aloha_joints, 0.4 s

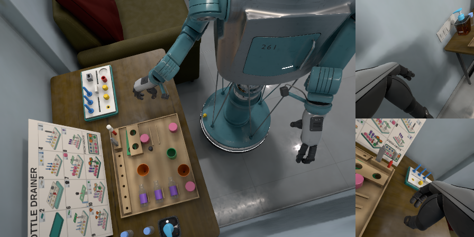R joints -30 1 35 141 -14 -98 68, 149 -479 844, 0 0 -100, -14 -99 0, 33, tips 15 23 124, 24 71 125, 6 71 125. L joints 25 -8 -38 126 -20 -115 27, 408 37 975, 0 0 -100, -100 0 0, 96, tips 15 12 123, 21 -106 124, 4 -106 125. Torso joints 330. Base. Camera 627 -292 1717, -39 -6 -92, 1 100 -7
[0.434, -0.147, -0.664, 2.201, -0.341, -2.007, 0.465, 1.00, 0.015, 0.012, 0.123, 0.021, -0.106, 0.124, 0.004, -0.106, 0.125, -0.525, 0.020, 0.614, 2.462, -0.248, -1.702, 1.182, 0.34, 0.015, 0.023, 0.124, 0.024, 0.071, 0.125, 0.006, 0.071, 0.125, 0.330, 0.000, 0.000, 0.000]

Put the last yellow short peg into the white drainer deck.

[0.434, -0.147, -0.663, 2.201, -0.340, -2.007, 0.464, 1.00, 0.015, 0.012, 0.123, 0.021, -0.106, 0.124, 0.004, -0.106, 0.125, -0.524, 0.021, 0.613, 2.462, -0.249, -1.703, 1.182, 0.34, 0.015, 0.023, 0.124, 0.024, 0.071, 0.125, 0.006, 0.071, 0.125, 0.330, -0.004, 0.007, 0.000]
